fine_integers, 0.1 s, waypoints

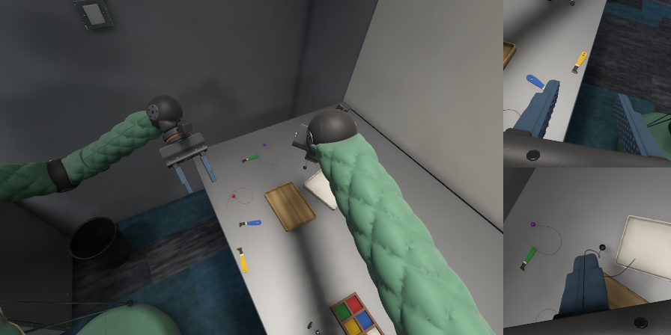R 793 -457 200, 55 19 -82, 10 -98 -16, 0. L 578 -230 171, -43 -70 -58, -84 54 -3, 56. Camera 326 -505 667, 56 28 -78, 44 -90 -1
79266,-45699,20000,-28272,-784,-8594,0,57811,-23022,17122,10641,-19806,5894,5603

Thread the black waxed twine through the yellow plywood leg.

78267,-52596,20060,-27369,-3954,-9790,149,55513,-28707,12542,9889,-21052,4924,4503
